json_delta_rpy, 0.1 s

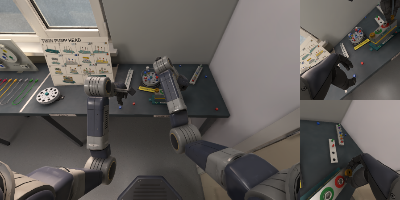R 601 -155 101, 0 0 -100, 38 -93 0, 18, tips 15 30 124, 24 63 125, 6 64 125, -10 41 57, -21 40 52. L 503 141 133, -1 1 -100, -99 13 1, 31, tips 15 -24 124, 24 -70 125, 6 -70 125, -10 -40 66, -21 -39 59. Base. Head 0 52. Camera 109 1 636, 61 0 -79, 0 -100 0

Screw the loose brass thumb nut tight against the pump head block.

{"right": {"position": {"x": 0.3, "y": 0.2, "z": 0.4}, "grip": 0.05, "thumb": {"thumb_x": -0.5, "thumb_y": -3.6, "thumb_z": 1.0}, "index": {"index_x": 0.5, "index_y": 2.5, "index_z": 0.5}, "middle": {"middle_x": 0.0, "middle_y": 2.0, "middle_z": 0.5}}, "left": {"position": {"x": 0.2, "y": 0.3, "z": -0.2}}}
